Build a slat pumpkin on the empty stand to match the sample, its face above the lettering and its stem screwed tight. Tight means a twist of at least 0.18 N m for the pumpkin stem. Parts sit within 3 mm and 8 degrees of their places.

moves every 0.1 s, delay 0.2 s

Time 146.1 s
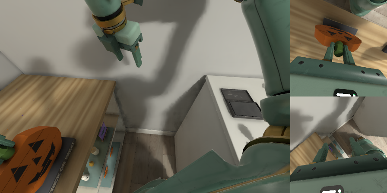C550 R486557334516594529587500451064e550504327 L420572268497600501502501400025e371541221

hold
hold
L500500500500491500500
L501500499500470500500
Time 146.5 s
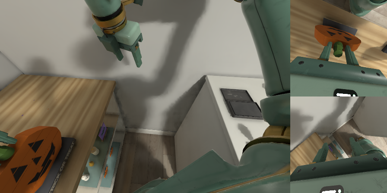C550 R486557334516594529587500451064e550504327 L420572268497600501502501400039e371541221

L501499499501453500500
L501499499502447500500
L500499499502446499500
L500500500502446499500
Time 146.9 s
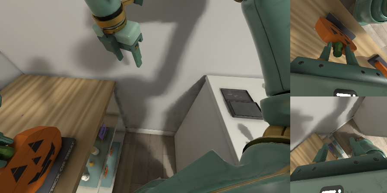C550 R486557334516594529587500451064e550504327 L420572268496600500555502417039e370536219

L500500500502446499500
L501499500501446499500
L501499499501446499500
L500499500502446500500
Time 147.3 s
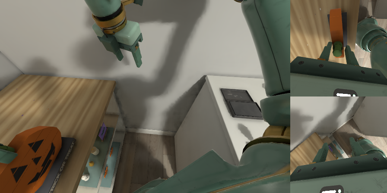C550 R486557334516594529587500451064e550504327 L420572268498600501598502480039e370530217

L500499500502446500500
L500499500502446500500
L500499499501446499500
L500500499501446499500
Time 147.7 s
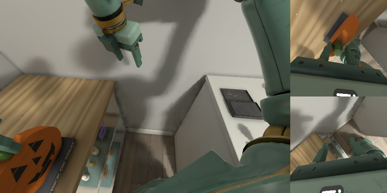C550 R486557334516594529587500451064e550504327 L420572268497600502583501555039e371525215

L500500500501446500500
L501499500501446500500
L501499500502446500500
L500499500502446499500
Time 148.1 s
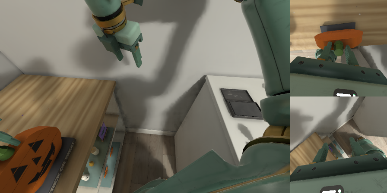C550 R486557334516594529587500451064e550504327 L420572268497600501520499598039e372520214

L500500499502446499500
L500500499501446499500
L500499500501446500500
L500499500501446499500
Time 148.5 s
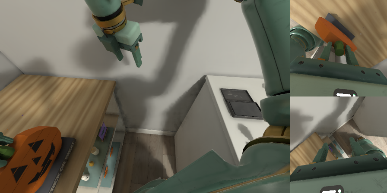C550 R486557334516594529587500451064e550504327 L420572267496600502445496583039e373515212

L500499500501446499500
L500499499501446499500
L501499499501446500500e507482498
L501500500502446500500
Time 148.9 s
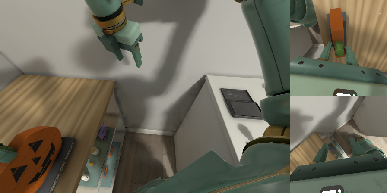C550 R486557334516594529587500451064e550504327 L419572268496600501405496530039e374511212

L500500500502446499500e506488498
L500500499501446499500e502495499
L500499499501454499500e499502500
L500499500501474500500
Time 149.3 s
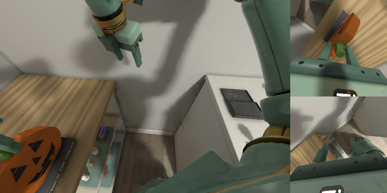C550 R486557334516594529587500451064e550504327 L419572268496600501417497445039e377504211

hold
hold
hold
hold
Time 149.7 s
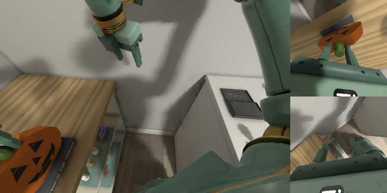C550 R486557334516594529587500451064e550504327 L419572268496600501432497427039e377505211

hold
hold
L500500499
hold
hold
L500500500500500500460
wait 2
L501499500
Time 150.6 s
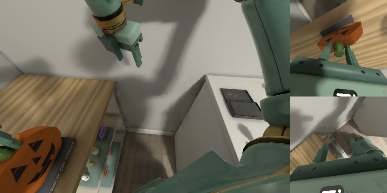C550 R486557334516594529587500451064e550504327 L419572268496600501431497428027e377505211

L501499500500501500500
L501499500499517500500
L501499500498538500500
L501499500498551501500
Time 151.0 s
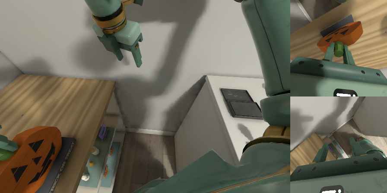C550 R486557334516594529587500451064e550504327 L419572268496600501431498428025e377505211

L501499500498554501500
L500499500498554501500
L500499500498554501500
L500499500498555502500
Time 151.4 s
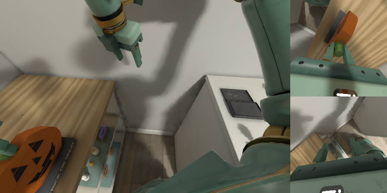C550 R486557334516594529587500451064e550504327 L419572268496600500400496493025e374512212

L500499500499554502500
L500499499499554501500
L500499499498554501500
L500499499498554501500
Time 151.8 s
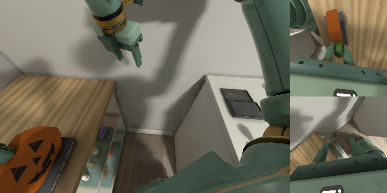C550 R486557334516594529587500451064e550504327 L419572268496600501424497565025e372518213

L500499500498554501500
L500499500498554501500
L500499499498554501500
L500499500498554501500
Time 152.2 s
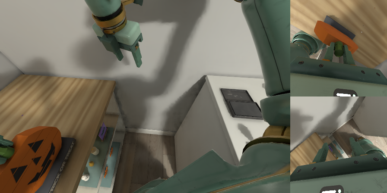C550 R486557334516594529587500451064e550504327 L419572268496600501493499600025e371523215

L500499500498554501500
L500500499497554501500
L500500499497554501500
L500500499497554501500
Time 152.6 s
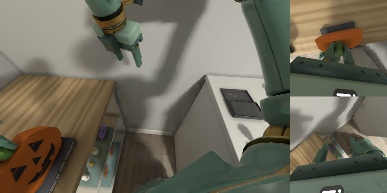C550 R486557334516594529587500451064e550504327 L419572268496600502565501576025e370529216

L500500499497554501500
L500500499497554502500
L500500499498554502500
L501500499498553501500
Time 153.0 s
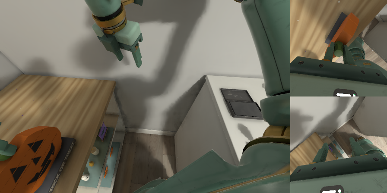C550 R486557334516594529587500451064e550504327 L419572268497600502598503518025e370533217

L501500499498553501500e501505504
L501500499498554501500e500497500
L501500499498554501500
L500500499497554501500
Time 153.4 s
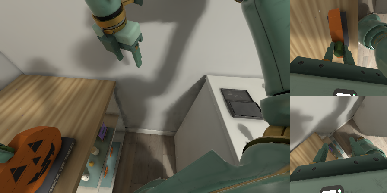C550 R486557334516594529587500451064e550504327 L419572268496600501577504436025e370537218

L501500499497553501500
L501500499498537500500
hold
hold
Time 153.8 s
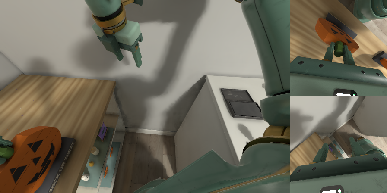C550 R486557334516594529587500451064e550504327 L419572268496600501512502401025e371541220

hold
L501500499499500500515
L501500499499500500514
hold
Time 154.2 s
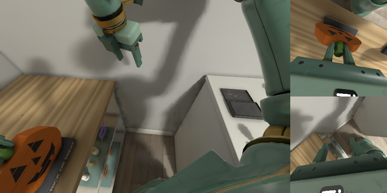C550 R486557334516594529587500451064e550504327 L419572268496600501506501400027e371541220

hold
L500499499501492500500
L500499499501472499500
L500499500502454499500
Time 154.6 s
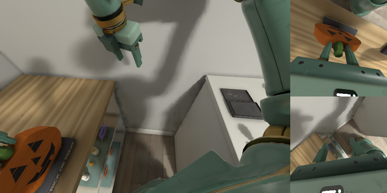C550 R486557334516594529587500451064e550504327 L419572268496600500507501400039e371541220

L500499500502447499500
L501499500502446500500
L501499499502446500500
L500499499502446499500
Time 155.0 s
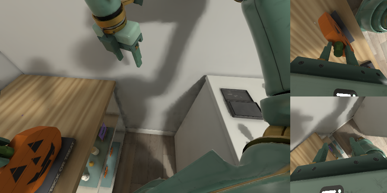C550 R486557334516594529587500451064e550504327 L419572268497600501565503424039e370536218

L500499500502446499500
L500499500502446500500
L501499500502446500500
L501499500502446499500
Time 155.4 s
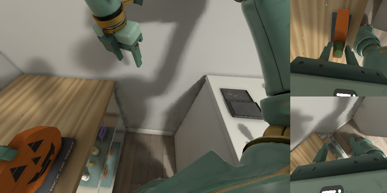C550 R486557334516594529587500451064e550504327 L419572268497600501600504493039e370530216

L500499499502446499500
L500499499502446500500
L500499500502446500500
L501499500502446499500
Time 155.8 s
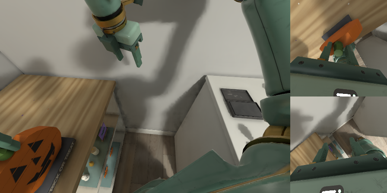C550 R486557334516594529587500451064e550504327 L419572268496600502569501572039e371524214

L501499499502446499500
L500499499502446499500
L500499500502446499500e504484496
L501500500501446499500
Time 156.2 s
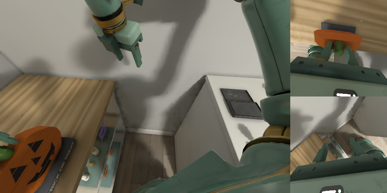C550 R486557334516594529587500451064e550504327 L419572268496600502498498600039e372519213

L501499500501446499500
L500499500501454500500
L500499499501474500500
hold
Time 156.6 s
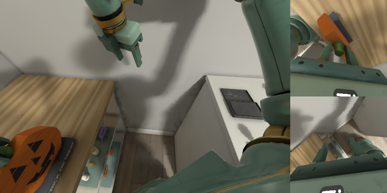C550 R486557334516594529587500451064e550504327 L419572268495600501430496572039e374513212

hold
L500500500500500500500
hold
hold
L501499499500501500460
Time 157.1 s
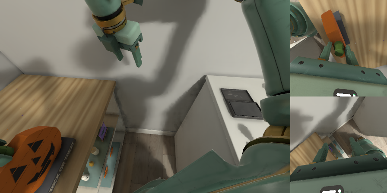C550 R486557334516594529587500451064e550504327 L419572268495600501425496566039e374512212

hold
L500499499500500500500
L500500499
L501501499
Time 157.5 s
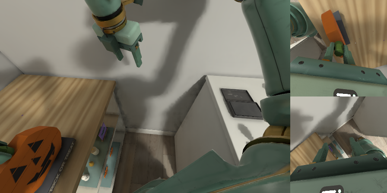C550 R486557334516594529587500451064e550504327 L419572268496600501425496566026e374512211

L501502499
L500503499
hold
L500503499500508500500
L500503499499528501500
L500503499498546501500
L500502499498554501500
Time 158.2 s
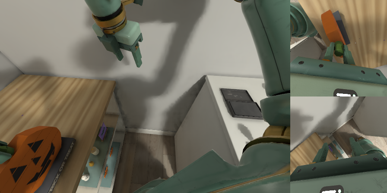C550 R486557334516594529587500451064e550504327 L419572268496600502428496569025e373513212

L500502499498555501500
L500502499498555501500
L500502499498555502500
L500502499498555502500
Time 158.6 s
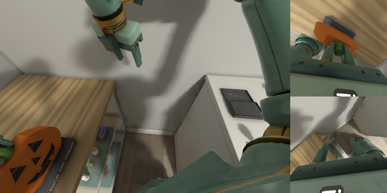C550 R486557334516594529587500451064e550504327 L419572268496600502500498600025e372519213

L500502499497555501500
L500502499497555501500
L500502499497555502500
L499502499498555502500
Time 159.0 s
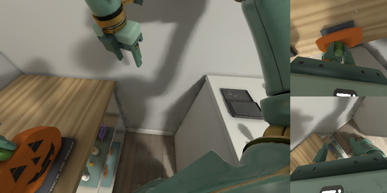C550 R486557334516594529587500451064e550504327 L419572268496600502571502571025e371525214

L499502499497555502500
L499502499497555502500
L499502499498552502500
L500502500498542501500
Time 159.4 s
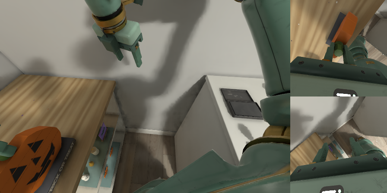C550 R486557334516594529587500451064e550504327 L419572268496600502599504510025e370529215

L500502499498534502500
L500502499499531501500
L500502499499526501500
L500502499499515501500
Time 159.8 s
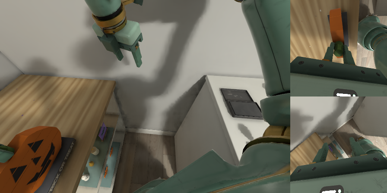C550 R486557334516594529587500451064e550504327 L419572268496600502584504446025e370534217

hold
hold
L500500500500500500500
hold
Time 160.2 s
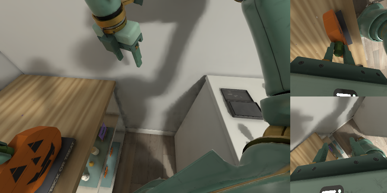C550 R486557334516594529587500451064e550504327 L419572268496600502574504432025e370534218

hold
hold
L500500499500500500538
hold
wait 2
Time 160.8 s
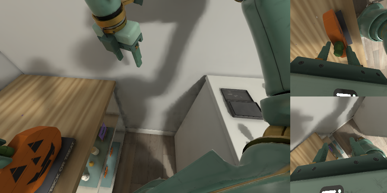C550 R486557334516594529587500451064e550504327 L419572268496600501574504432063e370535218

hold
L500492499501501500500
L500480497502502500500
L499467491505501499500
L497458483509500498500
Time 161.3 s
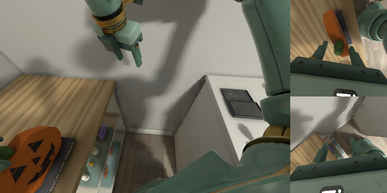C550 R486557334516594529587500451064e550504327 L419570267496600502573505432063e370534217

L495459476514500497500
L494466471516500497500
L495476473515500497500
L496485480511500497500
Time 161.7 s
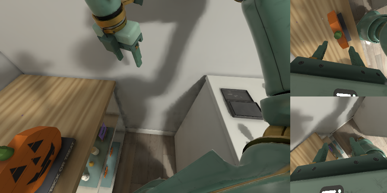C550 R486557334516594529587500451064e550504327 L417553258499598521573515433063e369528200

L498493488507500498500
hold
L500499499
hold
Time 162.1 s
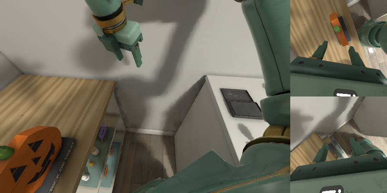C550 R486557334516594529587500451064e550504327 L416549253502595532573521435063e370530188

hold
hold
hold
hold
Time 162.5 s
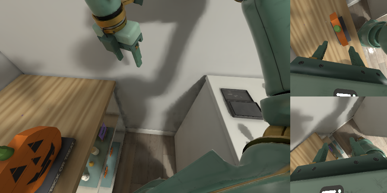C550 R486557334516594529587500451064e550504327 L416549253502595532573520435063e371530188

hold
hold
hold
hold
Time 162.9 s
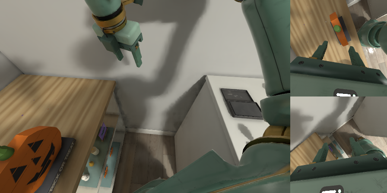C550 R486557334516594529587500451064e550504327 L416549253502595532573520435063e371530188

hold
hold
hold
hold
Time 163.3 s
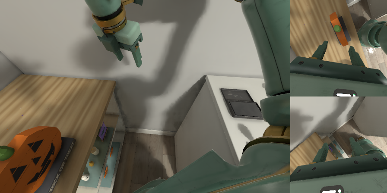C550 R486557334516594529587500451064e550504327 L416549253502595532573520435063e371530188

done
